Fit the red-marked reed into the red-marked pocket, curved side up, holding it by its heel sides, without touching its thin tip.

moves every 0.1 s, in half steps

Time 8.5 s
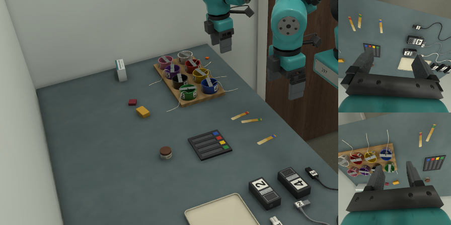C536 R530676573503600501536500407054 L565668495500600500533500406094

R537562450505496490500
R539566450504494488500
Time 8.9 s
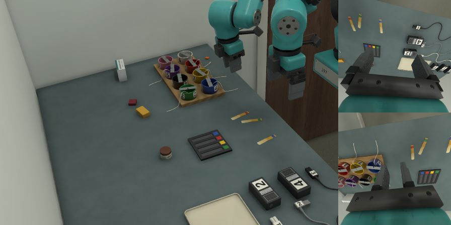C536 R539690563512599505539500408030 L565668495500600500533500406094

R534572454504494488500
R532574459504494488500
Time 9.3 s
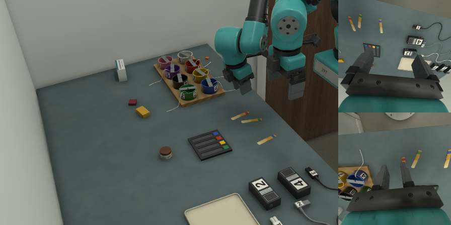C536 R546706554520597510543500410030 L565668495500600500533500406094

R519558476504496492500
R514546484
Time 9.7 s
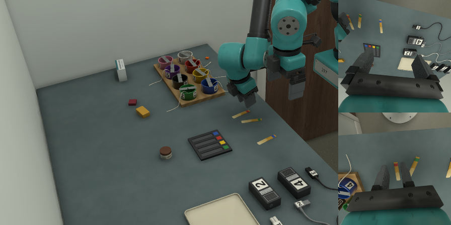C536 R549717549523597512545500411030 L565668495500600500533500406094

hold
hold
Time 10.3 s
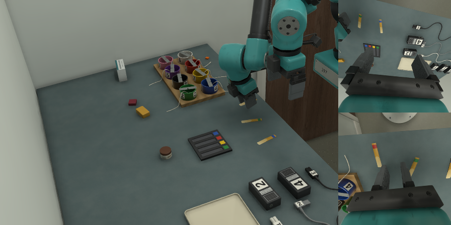C536 R549717549523597512545500411030 L565668495500600500533500406094

hold
hold
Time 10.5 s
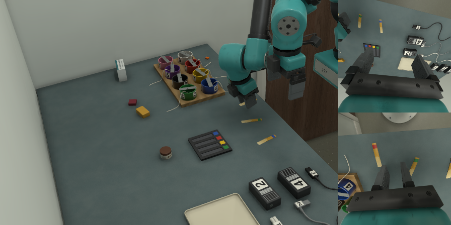C536 R549717549523597512545500411030 L565668495500600500533500406094

R506502511500502500493
R512506521
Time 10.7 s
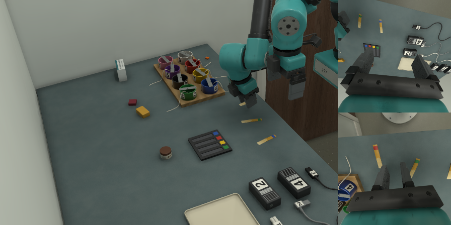C536 R550718550523597512545500410029 L565668494500600500533500406094

R515508531500504500500
R517508536500506500500
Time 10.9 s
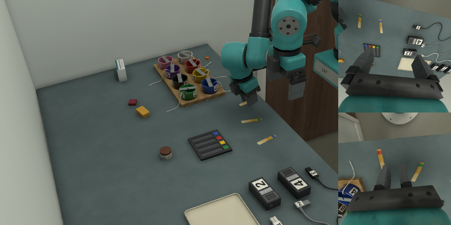C536 R552719554523597511543500410023 L565668495500600500533500406094

R521506539
R523508539500504500500
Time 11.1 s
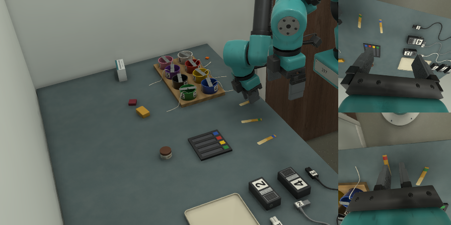C536 R554720558524597511542500409023 L565668495500600500533500406094

R520510537500504500500
R517512536500504500500
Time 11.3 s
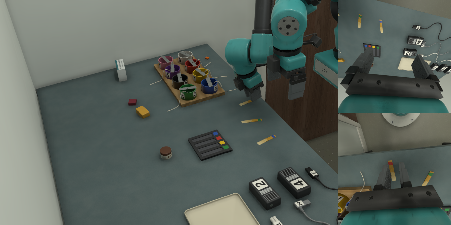C536 R556721563524597510540500408023 L565668495500600500533500406094

R513516525
R509516514
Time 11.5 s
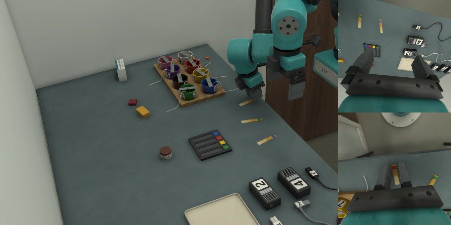C536 R557722565524597510539500408023 L565668495500600500533500406094

R505510507
hold
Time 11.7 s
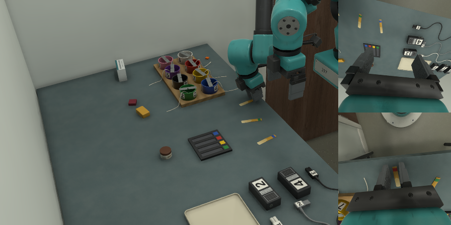C536 R558723566524597510539500408023 L565668495500600500533500406094

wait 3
R500502500
R500504500
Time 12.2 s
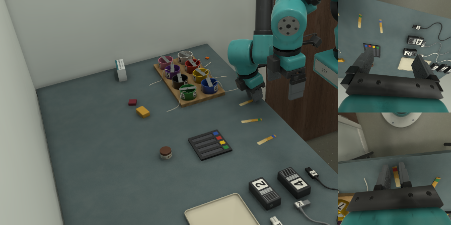C536 R558724566524597510539500408023 L565668495500600500533500406094

R500506500
R500506500
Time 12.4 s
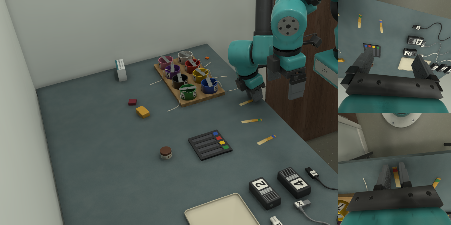C536 R558724566524597510539500408023 L565668495500600500533500406094

R500506500
R500504500
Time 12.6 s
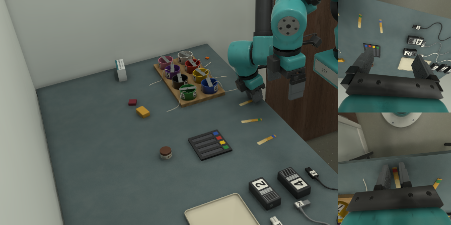C536 R558725566524597510539500408023 L565668495500600500533500406094

R500504500
R500506500
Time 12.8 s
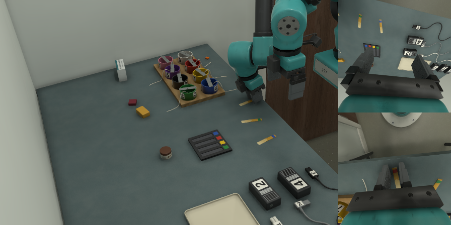C536 R558725566524597510539500408023 L565668495500600500533500406094

R500506500
R500500500
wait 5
R500500500500500500497
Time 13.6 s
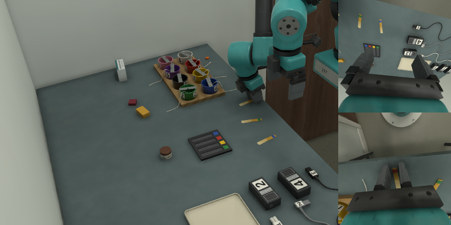C536 R558725566524597510539500408023 L565668495500600500533500406094

hold
hold
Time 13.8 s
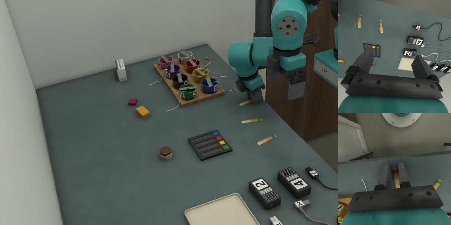C536 R558725566524597510539500408020 L565668495500600500533500406094

R500500500500500500497
hold
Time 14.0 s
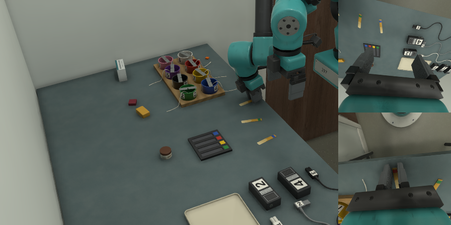C536 R558725566524597510539500408017 L565668495500600500533500406094

R500500500500500500497
hold
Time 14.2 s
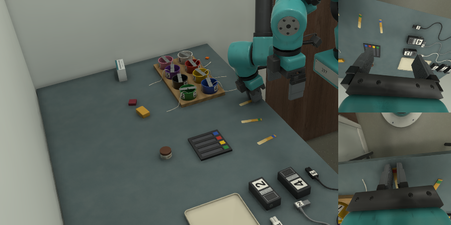C536 R558725566524597510539500408014 L565668495500600500533500406094

R500500500500500500497
hold
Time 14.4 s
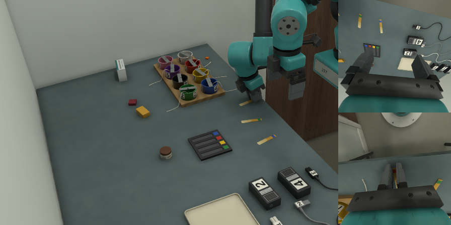C536 R558725566524597510539500408012 L565668495500600500533500406094

R500500500500500500497
hold
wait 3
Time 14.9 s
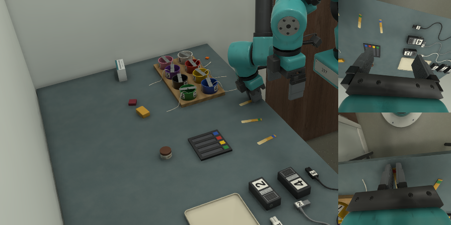C536 R558725566524597510539500408011 L565668495500600500533500406094

R500486500
R497470497
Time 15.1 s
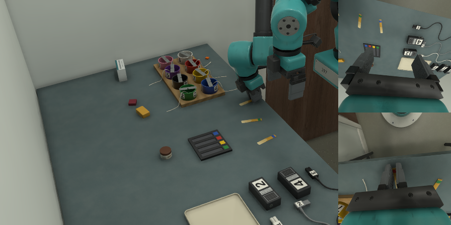C536 R558725566524597510539500408011 L565668495500600500533500406094

R488456483
R473452467500502500500
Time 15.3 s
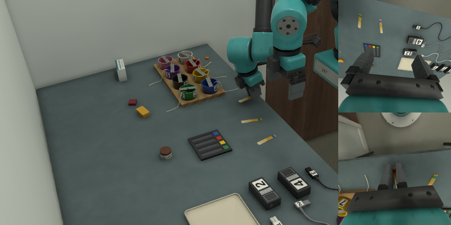C536 R557721565524597510539500408011 L565668495500600500533500406094

R457468447
R446488432
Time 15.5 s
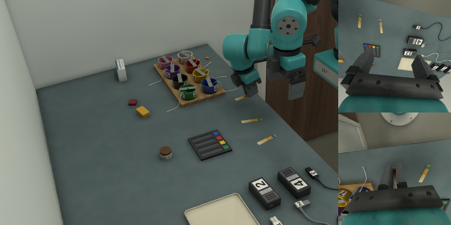C536 R554716560524597510539500408011 L565668495500600500533500406094

R442498428500502500500
R439498426500504500500
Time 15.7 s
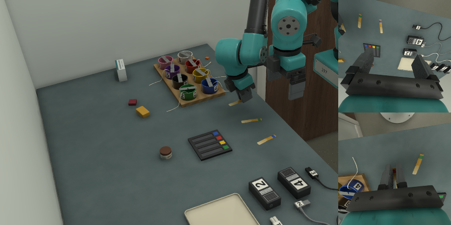C536 R546715551524597510538500407011 L565668495500600500533500406094

R438500424
R441500426500502500500
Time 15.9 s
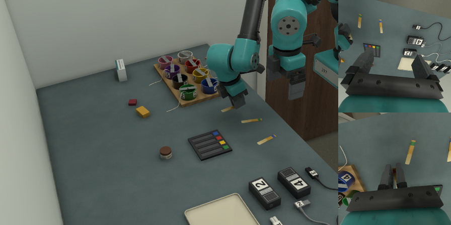C536 R539715542524597510537500407011 L565668495500600500533500406094

R439500426
R439500426500502500500
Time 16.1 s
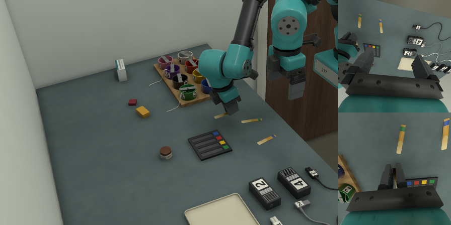C536 R533715534524596510536500407011 L565668495500600500533500406094

R442504428500504500500
R444508433
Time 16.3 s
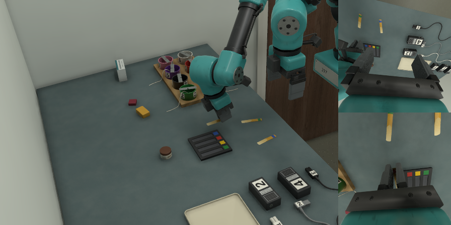C536 R528715528525596510535500406011 L565668495500600500533500406094

R454516444
R462524454
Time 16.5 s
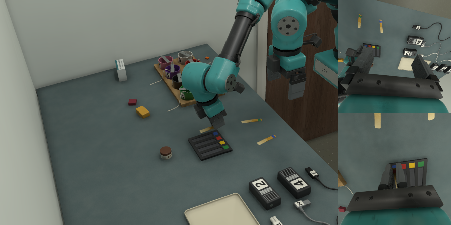C536 R522716521525596509535500406011 L565668495500600500533500406094

R474522469
R484518478
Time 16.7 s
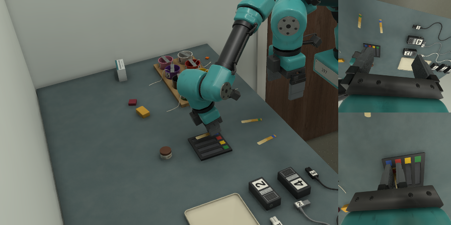C536 R518719516525596510535500406011 L565668495500600500533500406094

R492510490
hold
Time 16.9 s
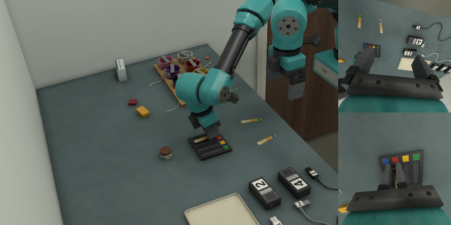C536 R517720514525596509535500406011 L565668495500600500533500406094

hold
hold
hold
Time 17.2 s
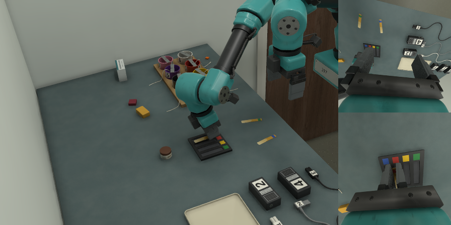C536 R517720515525596509535500406011 L565668495500600500533500406094

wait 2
R503504497500502500500
R504508494
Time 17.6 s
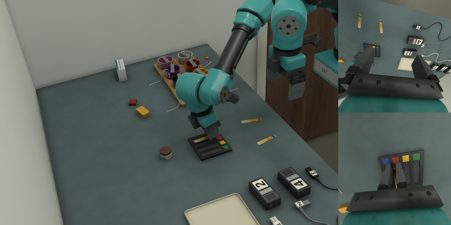C536 R517720514525596509534500406011 L565668495500600500533500406094

R502512495
R501512497
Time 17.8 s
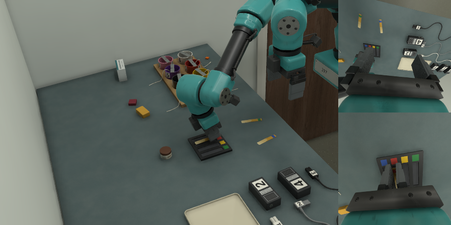C536 R517722514525596509534500406011 L565668495500600500533500406094

R502510499
R500506500
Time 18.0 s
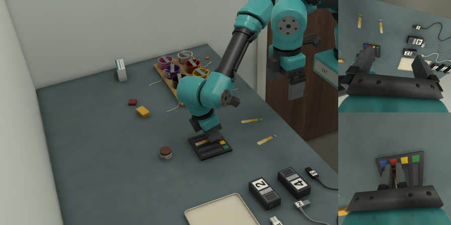C536 R517723514525596509534500406011 L565668495500600500533500406094

R500504500
hold
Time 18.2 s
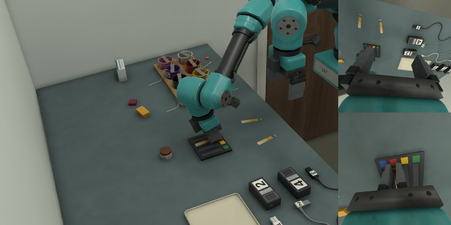C536 R517723514525596509534500406011 L565668495500600500533500406094

hold
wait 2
R500500500500500500509
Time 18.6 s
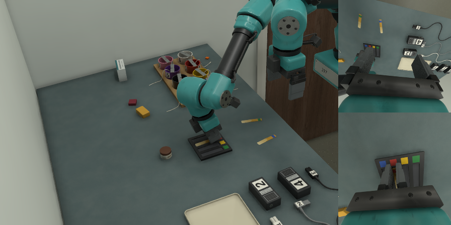C536 R517723514525596509534500406011 L565668495500600500533500406094

hold
hold
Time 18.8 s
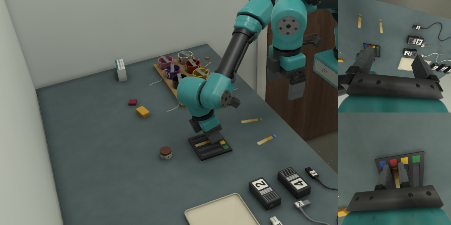C536 R517723514525596509534500406020 L565668495500600500533500406094

hold
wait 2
R500486500500500500515
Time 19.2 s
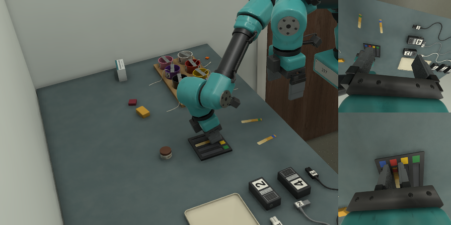C536 R517723514525596509534500406020 L565668495500600500533500406094

R503470501
R507450502
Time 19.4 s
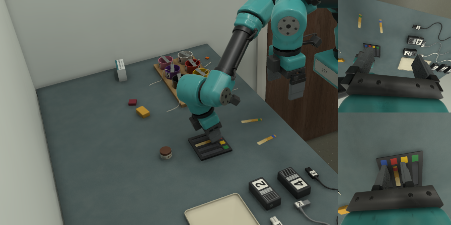C536 R517721514525596509534500406029 L565668495500600500533500406094

R512438504
R515436505
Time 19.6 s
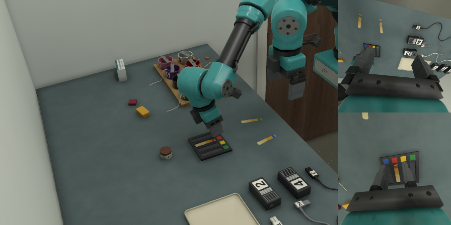C536 R519713514525597509534500406035 L565668495500600500533500406094

R515444505
R512456504
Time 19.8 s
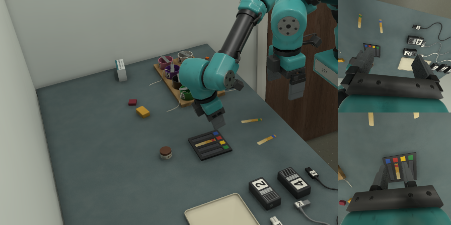C536 R520709515525597509534500406035 L565668495500600500533500406094

R508470504
R505486502
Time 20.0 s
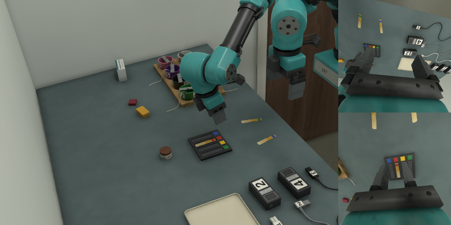C536 R521704515524597509534500406035 L565668495500600500533500406094

hold
hold
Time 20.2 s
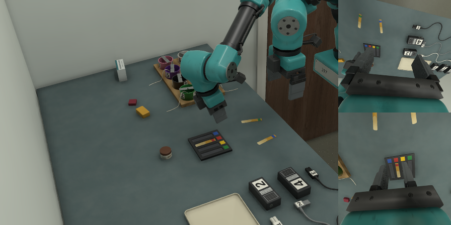C536 R522703515525597509534500406035 L565668495500600500533500406094

hold
hold
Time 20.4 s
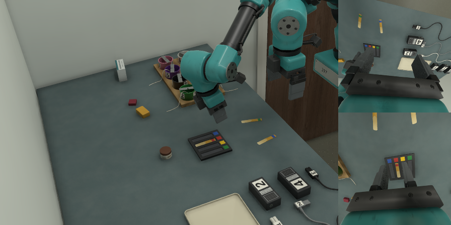C536 R522703515525596509534500406035 L565668495500600500533500406094

hold
hold
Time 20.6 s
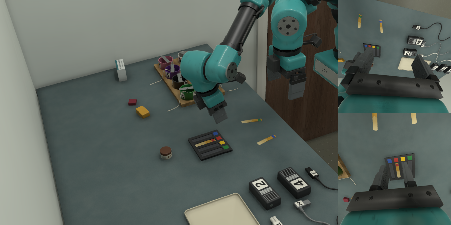C536 R522703515525596509534500406035 L565668495500600500533500406094

hold
hold
